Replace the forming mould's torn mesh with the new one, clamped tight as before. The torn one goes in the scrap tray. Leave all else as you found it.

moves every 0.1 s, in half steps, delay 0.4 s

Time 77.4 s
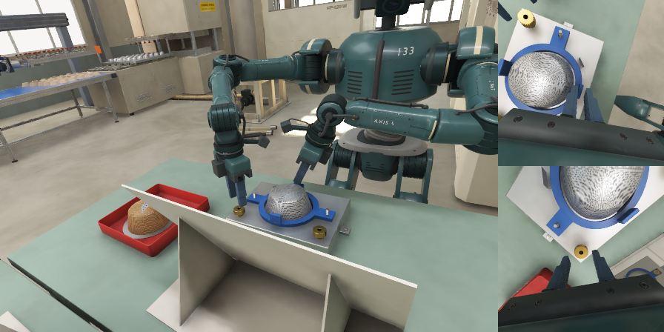C527 R482601402500600500549500413042e480532476 L522601418465592520542496591013e611559382

L515502427514414475504
L515500427512412477500
L515500425509412479504
L515502425507412480500
L517502427505412480505e498482500
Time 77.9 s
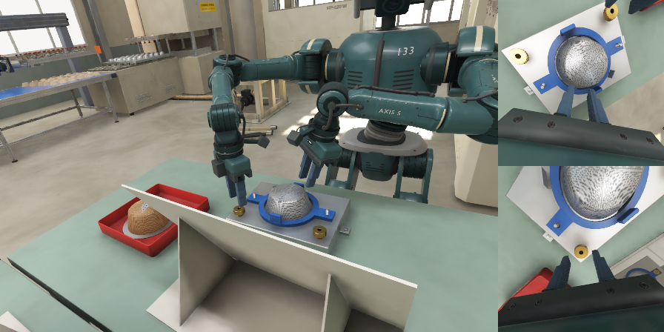C527 R482601402500600500549500413042e480532476 L526595402477596513459478589025e612554381

L517500429501410482500
L511502433499412484503
L497518456499418486500
L483530481497426488500
L478530498497446492500
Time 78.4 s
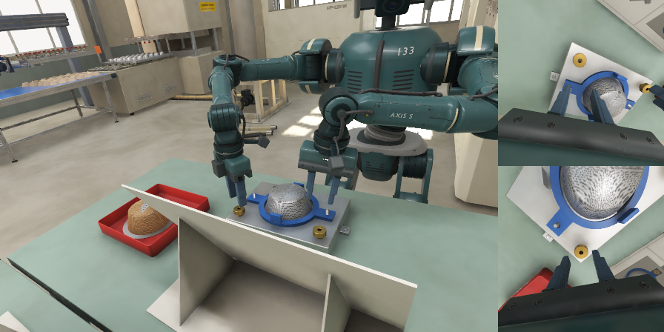C527 R482601402500600500549500413042e480532476 L530595384488599508407486534037e611551381

L481524507498468496500
L492514505498486498500
L498504502
hold
hold
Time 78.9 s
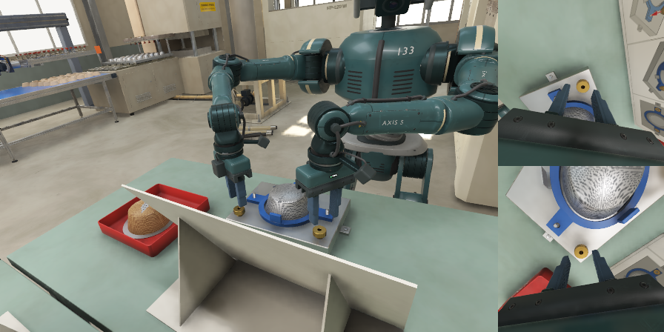C527 R482602402500600500549500413042e480532476 L529600372499600501410500457041e603550385

R498510500 L498510500
R498522498 L498520500
R498534498 L498532500
R500540498 L498538498
R500534500 L500536500
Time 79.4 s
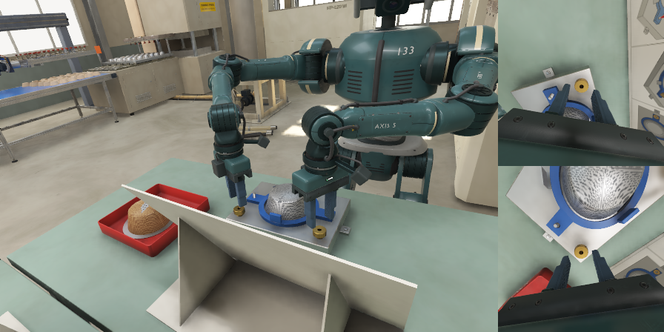C527 R482601402500600500549500413042e480532476 L528602373500600500413500452041e602551387

R500524500 L500526500
R498512500
L500504500
hold
R500500500500500500460 L500500500500500500460
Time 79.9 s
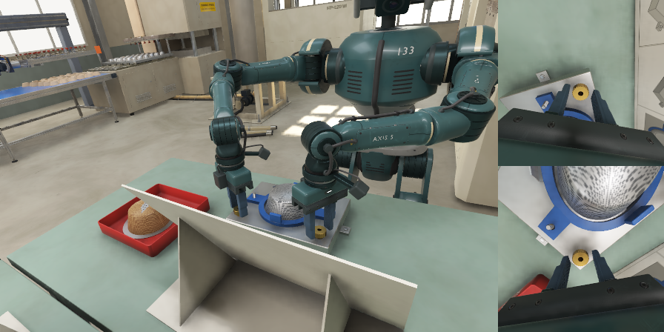C527 R482609401500600500549500413042e480536475 L528609373500600500412500452041e601555388

R500500500500500500460
R500500500500500500464
hold
R502498500 L500498500
R502490500 L500488500
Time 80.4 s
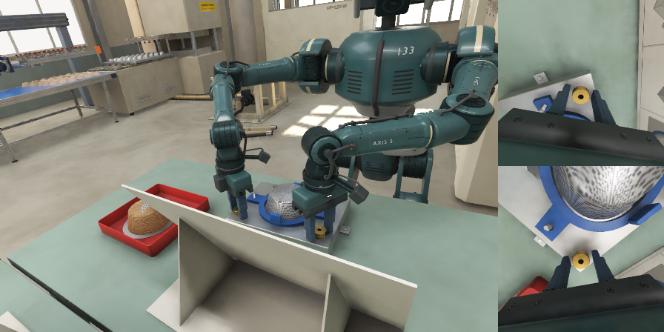C527 R481611401500600500549500413036e480537475 L528612373500600500412500452035e601556388

R500476502 L500474500e502484496
R502454504500498500500 L504456504e505472490
R507440511500496500500 L507444511500504500500
R518448525500490500500e492470526 L514448529500512500500
R529462542500482500500e490470535 L523462548502518500500
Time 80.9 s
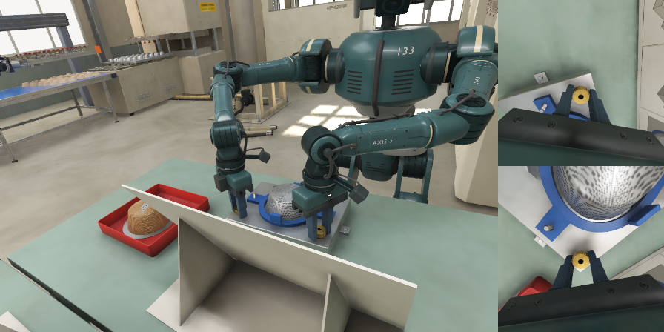C527 R482611401500600500549500413029e480537475 L528612373500600500412500452028e601555388

R536476553502478500500e487480543 L530478556500522500500
R534486552502478500500 L530486556500522498500
R527492540500482500500 L523494546502518498500
R518496527500488498500 L516498531502512498500
R509498513 L509498515
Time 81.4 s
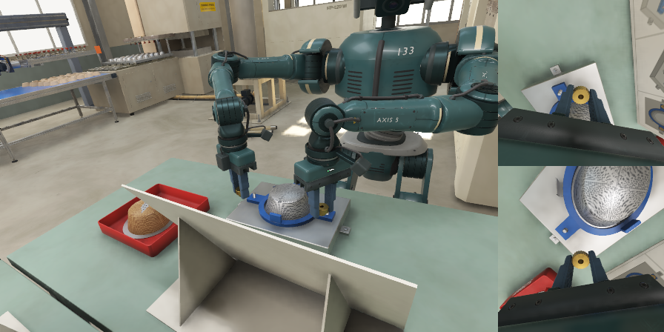C527 R484599405500600499554499416029e478530481 L530600377500600500410500457028e606550384

hold
hold
hold
hold
hold
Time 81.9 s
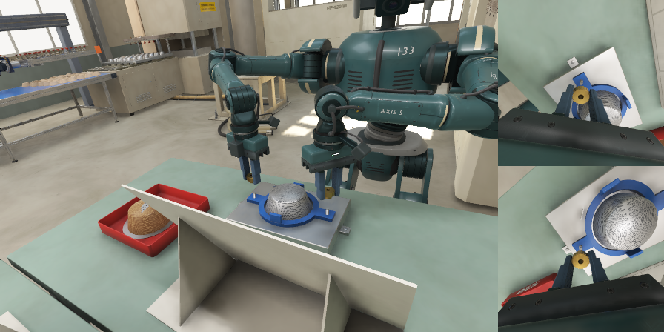C527 R492596416500600500567500425029e476528489 L536597389500600500404500472028e610551381

R500508500 L498508500
R500516500 L498516498
R498528500 L498528498
R498536498 L500536498
R500530498 L500532498500500502500
R500520500500494502500 L500520498500494502500
R500510500500468502500 L500512500500470500500
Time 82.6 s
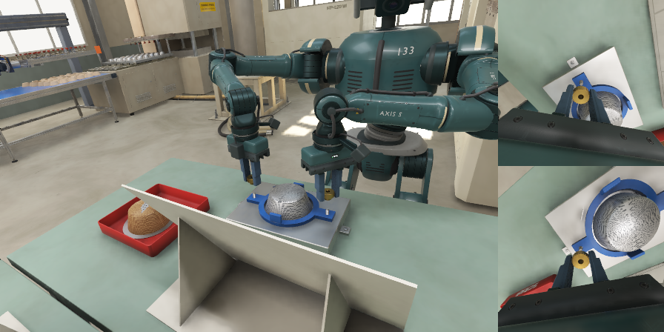C527 R492598416500600500566500425029e476529489 L536598389501600500404501472028e610552382

R500506500500440500500 L500506502500442500500
R500504498500428500500e500500500 L500504500500428500500e502504500
R500504500500428500500 L500504500502426500500
R500504500498428500500 L500504498502426500500
R500504500498432502500 L500504498500432500500
